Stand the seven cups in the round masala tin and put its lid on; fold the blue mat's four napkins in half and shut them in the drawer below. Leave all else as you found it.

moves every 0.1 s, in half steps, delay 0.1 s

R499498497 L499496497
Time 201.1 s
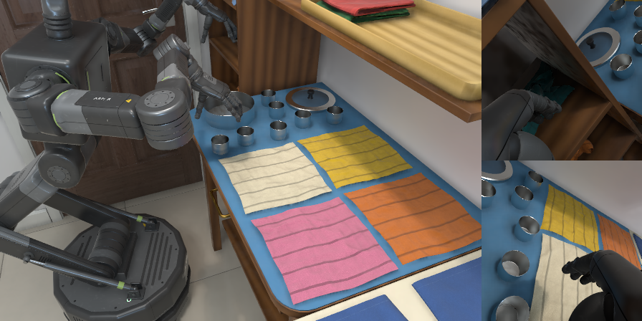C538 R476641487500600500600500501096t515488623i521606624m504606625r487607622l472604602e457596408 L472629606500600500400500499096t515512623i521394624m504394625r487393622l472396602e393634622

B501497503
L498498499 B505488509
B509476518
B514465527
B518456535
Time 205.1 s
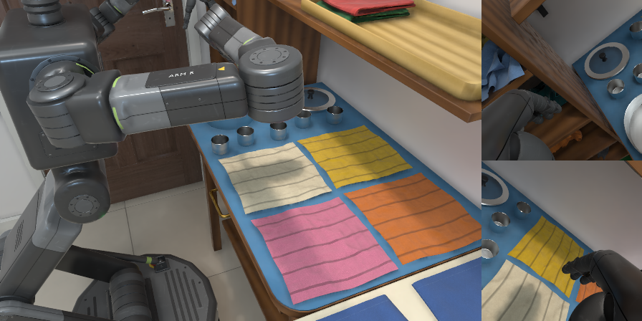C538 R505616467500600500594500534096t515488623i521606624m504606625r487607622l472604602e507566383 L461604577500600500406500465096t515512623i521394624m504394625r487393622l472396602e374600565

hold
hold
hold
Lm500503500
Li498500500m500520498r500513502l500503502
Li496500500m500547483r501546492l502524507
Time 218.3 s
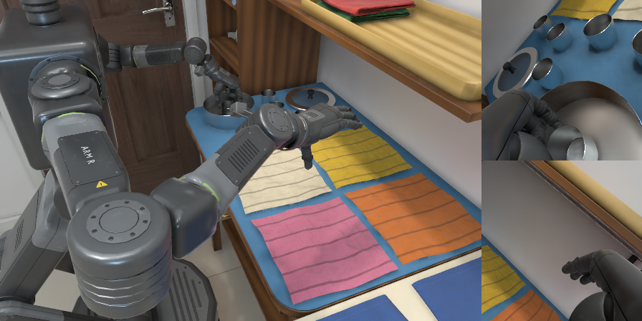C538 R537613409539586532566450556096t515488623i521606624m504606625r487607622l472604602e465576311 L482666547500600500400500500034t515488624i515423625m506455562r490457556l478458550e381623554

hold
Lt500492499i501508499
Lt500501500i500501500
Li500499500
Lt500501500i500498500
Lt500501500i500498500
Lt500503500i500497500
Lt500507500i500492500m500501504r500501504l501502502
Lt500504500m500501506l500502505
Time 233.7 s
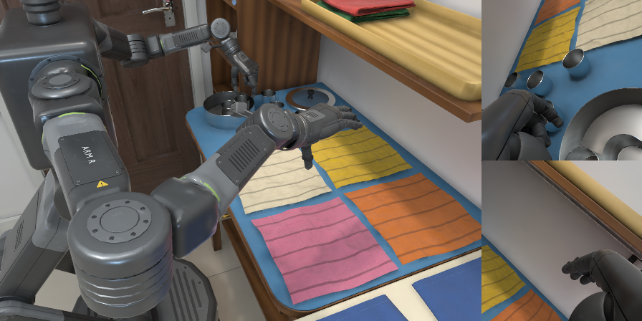C538 R537613409539586532566450556096t515488623i521606624m504606625r487607622l472604602e465576311 L497656550501600500416501555041t515492624i515415625m506456574r490460566l479461559e403619555

L530500454500468500500
L529498454500468500500
L529498454500468500500
L530498456500468500500
L530498456498468499500
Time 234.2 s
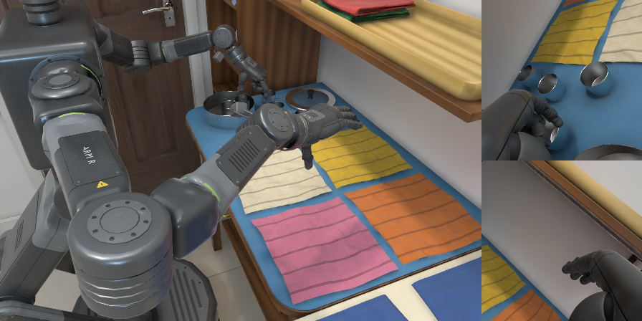C538 R537613409539586532566450556096t515488623i521606624m504606625r487607622l472604602e465576311 L505656537500600500404500527041t515492624i515415625m506456574r490460566l479461559e408624551

L530498454498468499500
L528498455500468500500
L530498456500468500500
L530498456500468500500
L528498455500468500500
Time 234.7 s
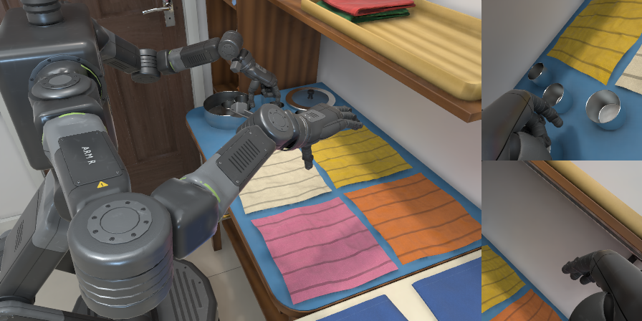C538 R537613409539586532566450556096t515488623i521606624m504606625r487607622l472604602e465576311 L514656525500600499400500497041t515492624i515415625m506456574r490460566l479461559e417629542

L528498455500468500500
L527498457500470500500
L525498463500474500500
L519498471500480500500
L512498483501486498500
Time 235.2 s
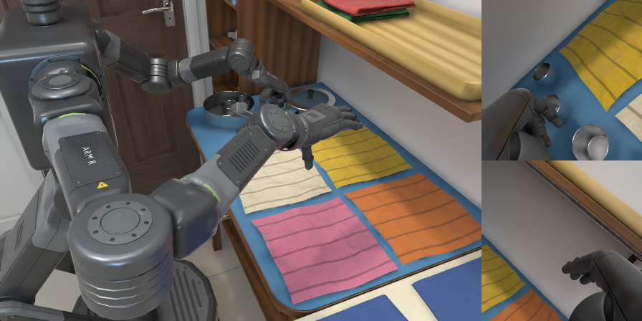C538 R538613409539586532566450556096t515488623i521606624m504606625r487607622l472604602e465576311 L521656514500600499404500471041t515492624i515415625m506456574r490460566l479461559e428632532

L506498492501492498500
hold
hold
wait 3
L497498501
L497498503
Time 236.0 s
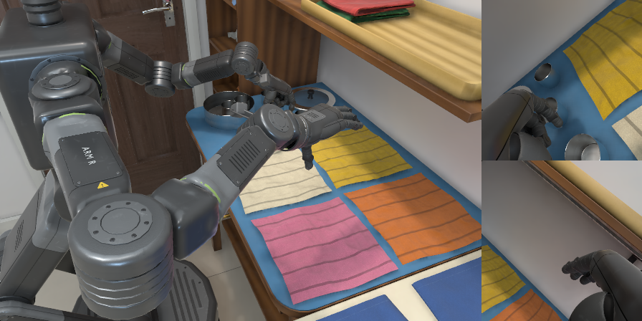C538 R537613409538586532566450556096t515488623i521606624m504606625r487607622l472604602e465576311 L523655512501600500406501466041t515492624i515415625m506456574r490460566l479461559e429632530

hold
hold
hold
L498502499t500506500i500494500
L498508499i500493500
L497518501
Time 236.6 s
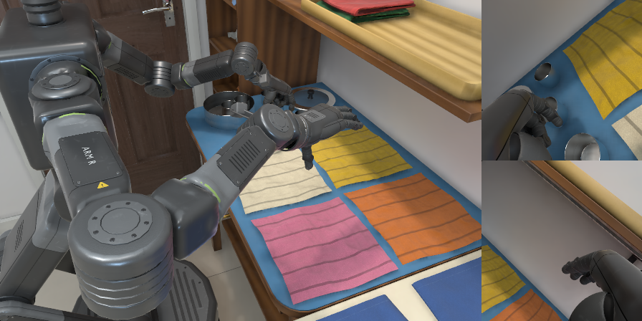C538 R537613409538586532566450556096t515488623i521606624m504606625r487607622l472604602e465576311 L522656512501600500406500466048t515496625i515410625m506456574r490460566l479461559e428632530

L499524502
L499528502
L499528502
L497528501
L498524499
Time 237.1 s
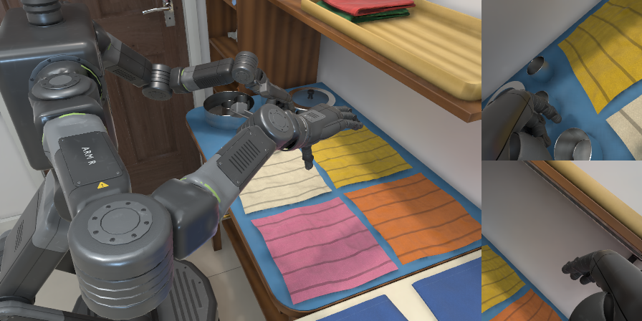C538 R537613409538586532566450556096t515488623i521606624m504606625r487607622l472604602e465576311 L523664512501600500406500466050t515498624i515408625m506456574r490460566l479461559e426635529

L498518499
L499510502
L499504502
hold
hold
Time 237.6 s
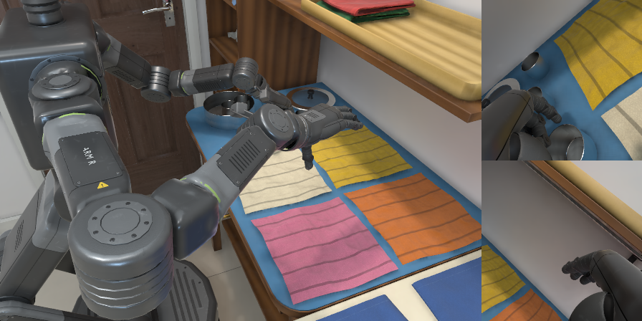C538 R537613409539586532566450556096t515488623i521606624m504606625r487607622l472604602e465576311 L523667512501600500406500466050t515498624i515408625m506456574r490460566l479461559e426635528

hold
Lt500496500i500506500
hold
Lt500496500
Lt500496500i500505500
Lt500496500i500505500
Lt500496500i500505500
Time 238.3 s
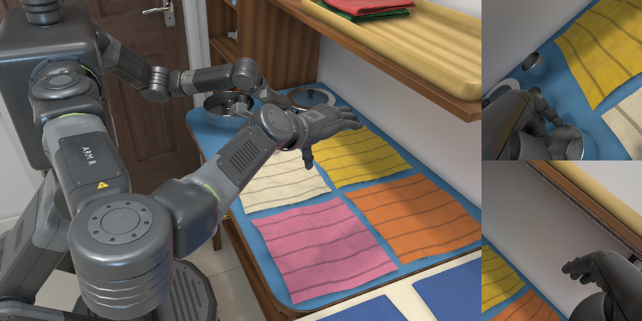C538 R537613409539586532566450556096t515488623i521606624m504606625r487607622l472604602e465576311 L523667512501600500406500466040t515492624i515417625m506456574r490460566l479461559e426635528

Lt500496500i500505500
Lt500496500i500505500
Lt500496500i500505500
L497500501t501501500i500501500
Lt501496500i501504500m500500499r500500499
Lt501491499i501509499m500500497r500500497l500500498
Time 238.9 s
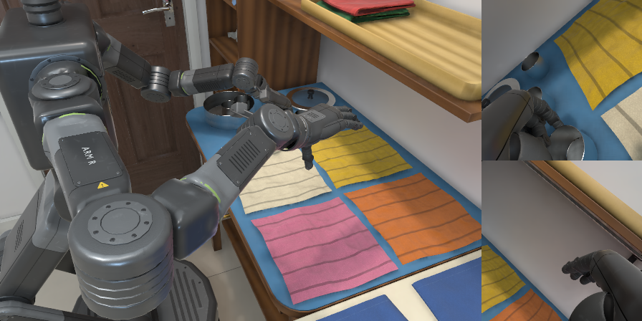C538 R537613409539586532566450556096t515488623i521606624m504606625r487607622l472604602e465576311 L523667512501600500406501466034t515488625i515422625m506456574r490460566l479461559e426636528

Lt500488499i501511499
Lm500500497r500500497l501500497
Lt500488499i501513498m500500497r500500497
Lm500500497l501499498
Lm500500497r500500497l500500498
Lt501487499m500500497l500500498
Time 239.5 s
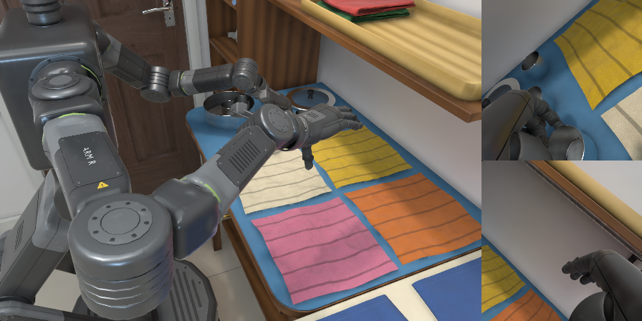C538 R537613409539586532566450556096t515488623i521606624m504606625r487607622l472604602e465576311 L523667512501600500406501466033t514487624i515423625m506456568r490460561l479460555e426636528

Lm500500497r500499497l500500498
L499494502
L499490502m500500497r500499498l500499498
L499480502
L497470501m500499498r500499498
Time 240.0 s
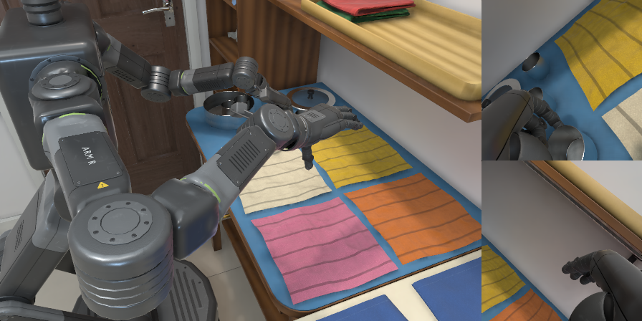C538 R537613409538586532566450556096t515488623i521606624m504606625r487607622l472604602e465576311 L523665512501600500406500466033t515487624i515423625m506456564r490459558l479459552e426635528

L497458501
L497450501m500499499l500499499e515482511
L496450505499498502500r499499499e514480513
L491456511499492502500
L482466523500486500500
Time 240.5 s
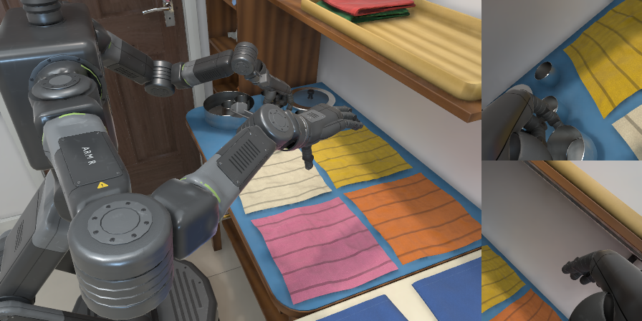C538 R538613409539586532566450556096t515488623i521606624m504606625r487607622l472604602e465576311 L522654513500600500407500463033t515487624i515423625m506455563r490458556l478458551e429631531

L471476531500480500500
L466488540500474500500
L461494544500470500500
L458498547500468500500
L458498547500466500500
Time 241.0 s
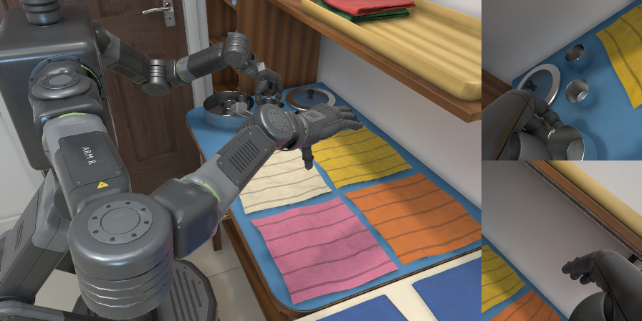C538 R537613409538586532566450556096t515488623i521606624m504606625r487607622l472604602e465576311 L513651523500600500419500442033t515487624i515423625m506455563r490458556l478458551e423633534

L458498547499466502500
L457500549501468503500
L458500547502468501500
L458498547500468500500
L461498544500470500500e481498514
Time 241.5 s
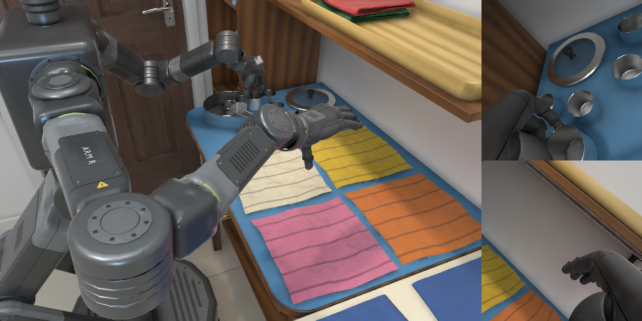C538 R537613409538586532566450556096t515488623i521606624m504606625r487607622l472604602e465576311 L502651536500600500440500420033t515487624i515423625m506455563r490458556l478458551e417634536

L466498538499474502500
L474500530499480502500
L482498521500486500500
L491498511502492501500
hold
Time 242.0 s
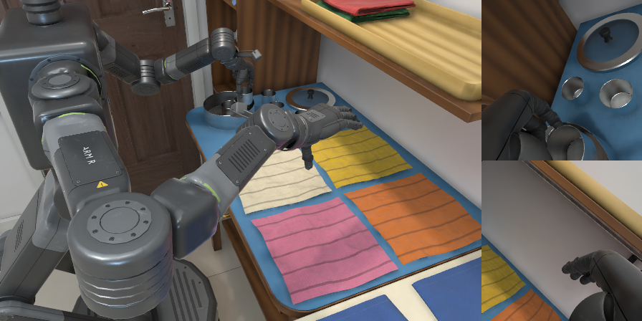C538 R537613409539586532566450556096t515488623i521606624m504606625r487607622l472604602e465576311 L496650543500600500455500411033t515487624i515423625m506455563r490458556l478458551e414634538

hold
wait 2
L498504499
L498512499
L498522499
L498530499
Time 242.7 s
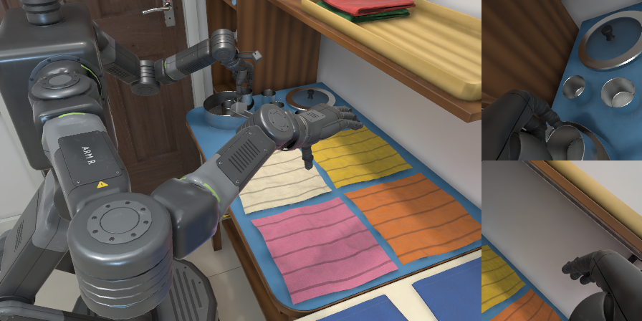C538 R537613409539586532566450556096t515488623i521606624m504606625r487607622l472604602e465576311 L496652543499600500455500411033t515487624i515423625m506455563r490458556l478458551e413635538

L496534498499500497500
L498534499
L497534501
L499532502
L499528502
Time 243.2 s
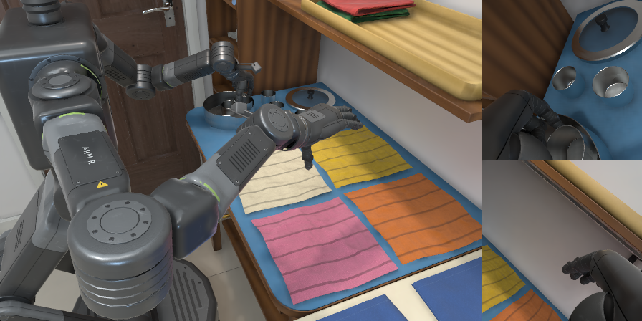C538 R537613409539586532566450556096t515488623i521606624m504606625r487607622l472604602e465576311 L496662543500600500455500411033t515487624i515423625m506455563r490458556l478458551e410638536

L500522500
L500514500
L497506501
L497502501
hold
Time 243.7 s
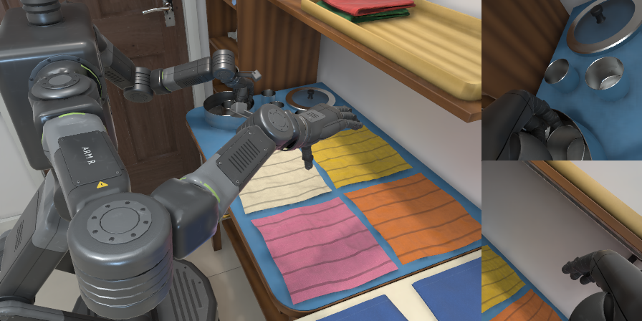C538 R537613409539586532566450556096t515488623i521606624m504606625r487607622l472604602e465576311 L496666542501600500455500411033t515487624i515423625m506455563r490458556l478458551e409639535

L499500502
hold
Lt501490499i500509499
Lt500497500i500503500
Lt500501500i500499500
Lt500501500i500499500
Lt500502500i500498500
Lt500502500i500498500
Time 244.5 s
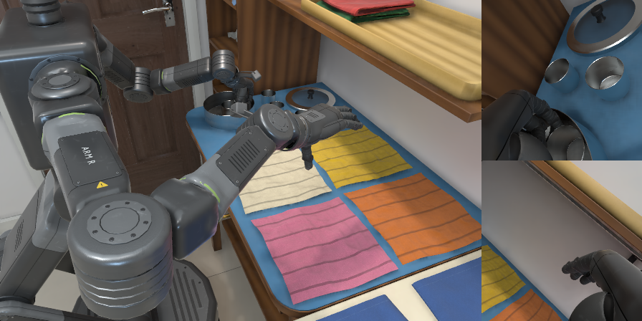C538 R537613409539586532566450556096t515488623i521606624m504606625r487607622l472604602e465576311 L496666542500600500455500411037t515490625i515421625m506455563r490458556l478458551e409639535

Lt500504500i500496500
Lt500502500i500496500m500501503r500501502l500501501
Lm500501507r501503503l500500503
Lt500499500i500498500m500502507r500501506l500501503
Lm500501507r500501504l501502506
Lm500500505r500500503
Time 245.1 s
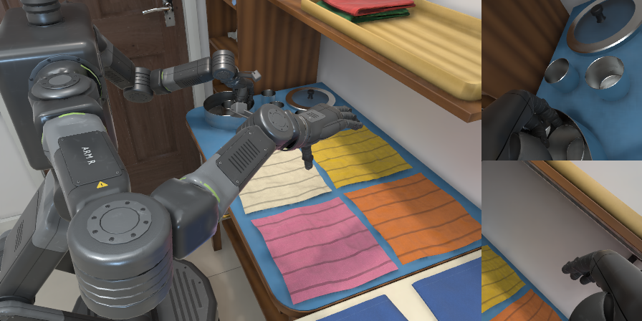C538 R537613409539586532566450556096t515488623i521606624m504606625r487607622l472604602e465576311 L496666543501600500455500411040t514491625i515416625m506457570r490460561l478460555e409639535

Lr500500502
Lr500500502l500500502
Lr500500502
Lr500500502
L499494502r500500502
L499488502
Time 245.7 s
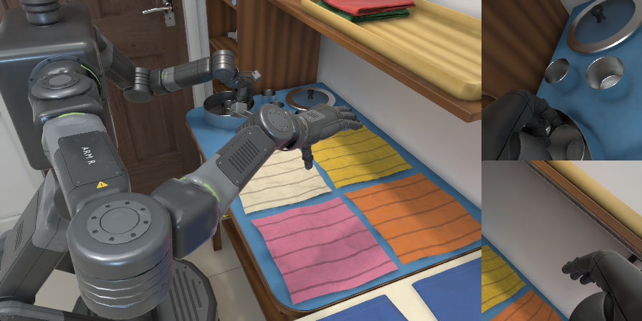C538 R537613409539586532566450556096t515488623i521606624m504606625r487607622l472604602e465576311 L496666543501600500455500411040t514491625i515416625m506457574r490460565l478461559e409639535

L499478502l501500500
L500470500500502500500
L505464498
L512462497500506500500m500500501l500500501
L530470491499512502500e529482508
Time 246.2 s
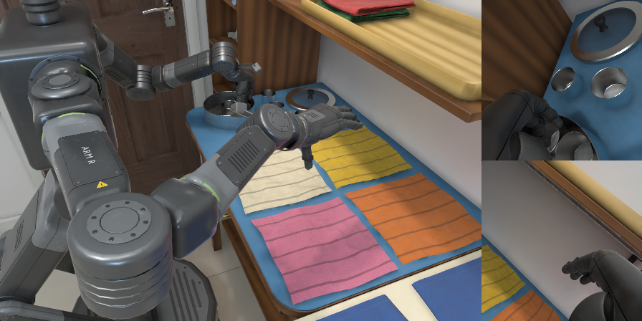C538 R537613409539586532566450556096t515488623i521606624m504606625r487607622l472604602e465576311 L497658542501600500453500412040t514491625i515416625m506457574r490460566l479461559e412637536

L546480489499518502500
L561490485500524500500
L571498481500528500500
L577500478500530500500
L576498480501530498500
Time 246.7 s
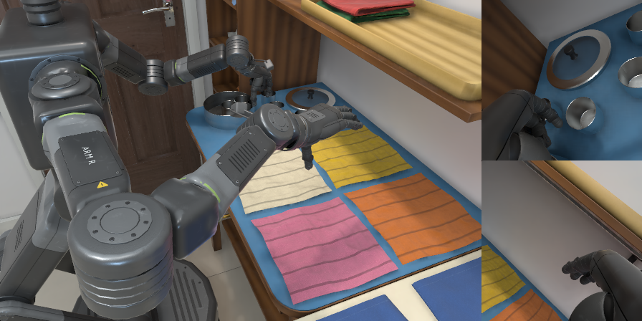C538 R537613409539586532566450556096t515488623i521606624m504606625r487607622l472604602e465576311 L514656537499600500434499425040t514491625i515416625m506457574r490460566l479461560e424632534

L576498480499530497500
L576498480499530497500
L576498480501530498500
L573498481501530498500
L566498483500528500500
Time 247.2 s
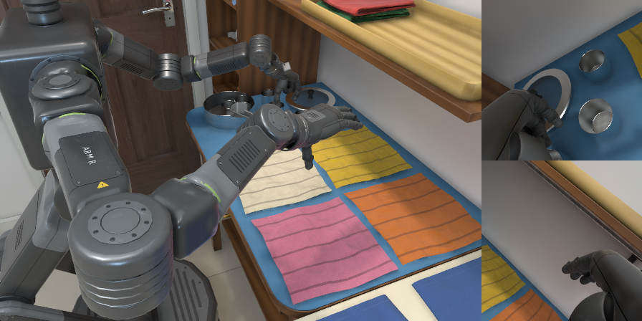C538 R538613409539586532566450556096t515488623i521606624m504606625r487607622l472604602e465576311 L535656532499600500416499446040t514491625i515416625m506457574r490460566l479461560e438625529

L556498485500522500500
L540498489499516497500
L522498494499510497500
L509498499501504498500
hold
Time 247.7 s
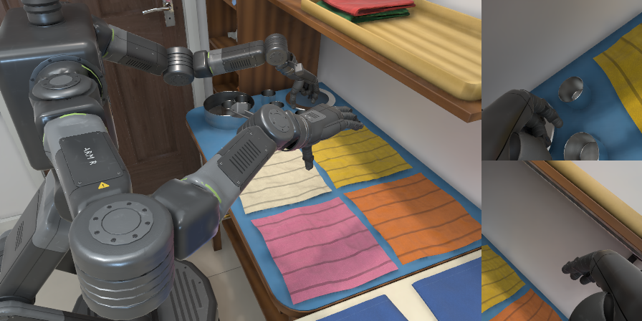C538 R538613409538586532566450556096t515488623i521606624m504606625r487607622l472604602e465576311 L545656529499600500409499458040t514491625i515416625m506457574r490460566l479461560e445619525

hold
hold
L497502501t500506500i500494500
L497508501t500507500i500492500
L497516501
L497522501t501503500
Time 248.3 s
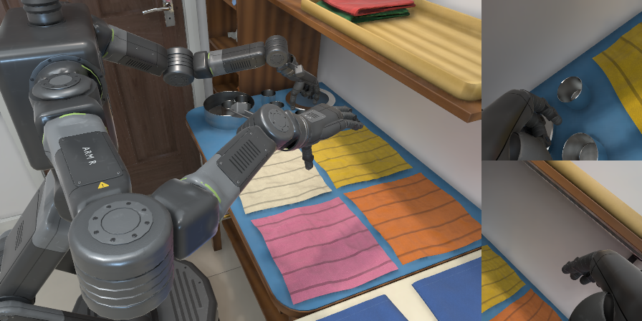C538 R538613409538586532566450556096t515488623i521606624m504606625r487607622l472604602e465576311 L545658529500600500409500458049t514497625i515409625m506457574r490460566l479461560e445620525

L497526501
L497526501
L497526501
L497524501
L497516501
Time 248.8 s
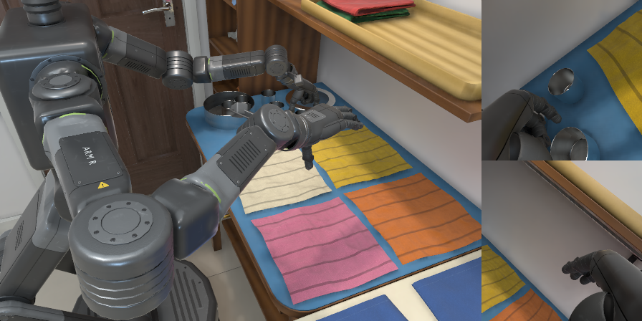C538 R538613409538586532566450556096t515488623i521606624m504606625r487607622l472604602e465576311 L545666529500600500409500458051t515498625i515408625m506457574r490460566l479461560e444622523

L497510501
hold
hold
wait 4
L497496503
hold
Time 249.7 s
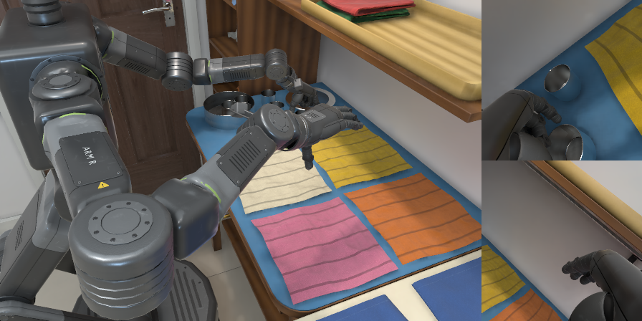C538 R538613409538586532566450556096t515488623i521606624m504606625r487607622l472604602e465576311 L545667529500600500409500458051t515498625i515408625m506457574r490460566l479461560e444623523

hold
hold
Lt500496500i500505500
hold
Lt500496500i500505500
Lt500496500i500505500
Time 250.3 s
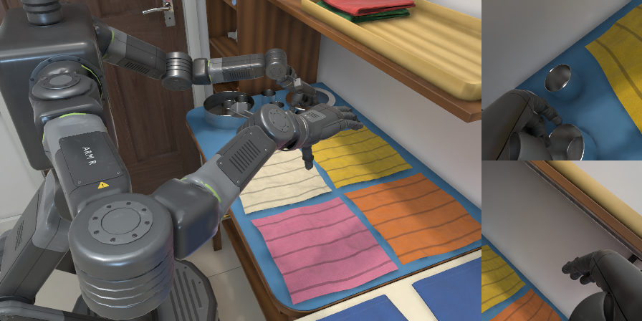C538 R538613409538586532566450556096t515488623i521606624m504606625r487607622l472604602e465576311 L545667529500600500409500458045t515495625i515413625m506457574r490460566l479461560e444623523

Lt500496500i500505500
Li500505500
Lt500497500i500505500
Lt500497500i500505500
Lt500497500i500505500
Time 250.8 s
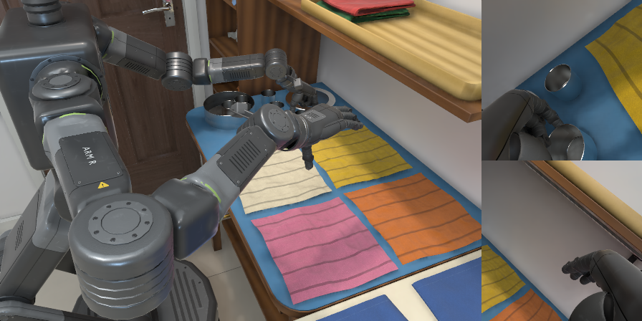C538 R538613409538586532566450556096t515488623i521606624m504606625r487607622l472604602e465576311 L545667529500600500409500458037t515490625i515420625m506457574r490460566l479461560e444623523

Lt500496500i500505500
Lt500501500i501500500
Lt500497500i500504500m500500499l500500499
Lt501492499i501508499m500500497r500499498l500500498
Lt501488499i501512498r500500497l501500497
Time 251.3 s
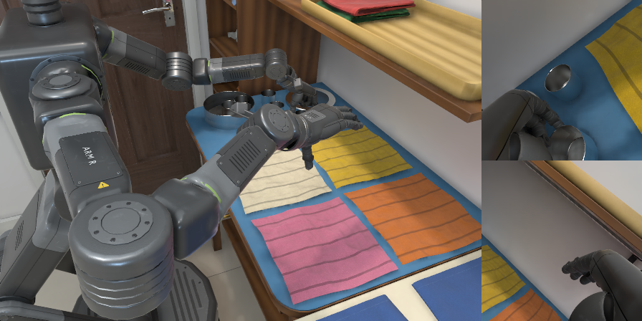C538 R538613409538586532566450556096t515488623i521606624m504606625r487607622l472604602e465576311 L545667529500600500409500458034t515489625i515423626m506456573r490460565l478461559e444623523

Lm500500497
Lt501487499i501512498m500500497r500500497l501499497
Lm500500497r500500497
Lm500500497l500500498
Lm500500497r500500497l500500498
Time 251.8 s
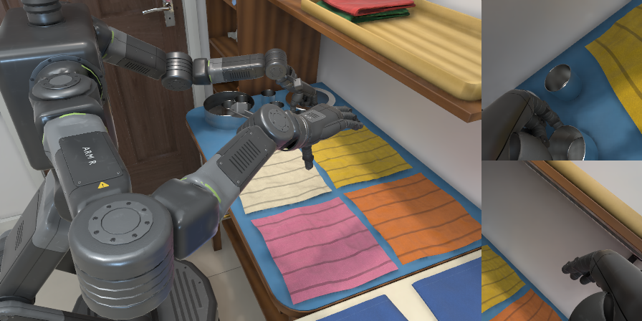C538 R538613409538586532566450556096t515488623i521606624m504606625r487607622l472604602e465576311 L545667529500600500409500458033t515488624i515424625m506456569r490460561l479460555e444623523

L498494499
L498490499m500500497r500499497l500499498
L499480502
L498468504m500500497l500499498
L497458501
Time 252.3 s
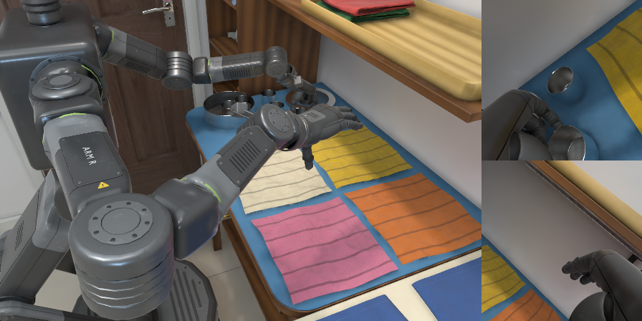C538 R538613409538586532566450556096t515488623i521606624m504606625r487607622l472604602e465576311 L545663529500600500409500458033t515488624i515424625m506456564r490459557l478459552e444622524

L496452500m500499498r500499499e503484514
L488450502500502500500
L478456501500504500500
L460466502498508499500r499499499
L442478503498510499500
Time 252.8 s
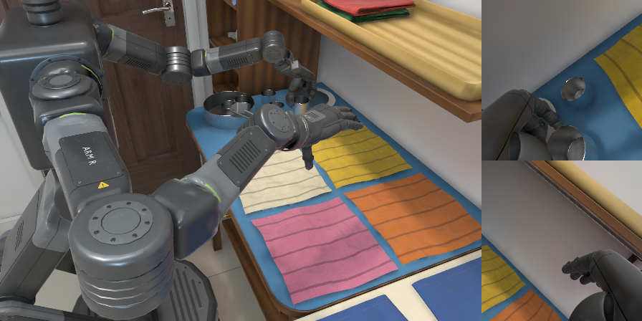C538 R538613409538586532566450556096t515488623i521606624m504606625r487607622l472604602e465576311 L540652529500600500408500461034t515488624i515424625m506455563r490458556l478459551e441621529

L425488507499512502500
L414494507499514502500
L410496507500516500500
L406500506500516500500
L408500506497514501500
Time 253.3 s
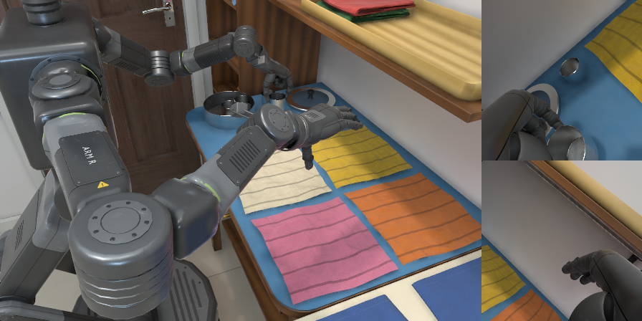C538 R537613409538586532566450556096t515488623i521606624m504606625r487607622l472604602e465576311 L518650531500600501404501473034t515488624i515424625m506455563r490458556l478459551e422628540

L408500506497516501500
L408498506500516500500e413496541
L408498506500516500500e411488540
L417500506499514502500
L429500504499512502500
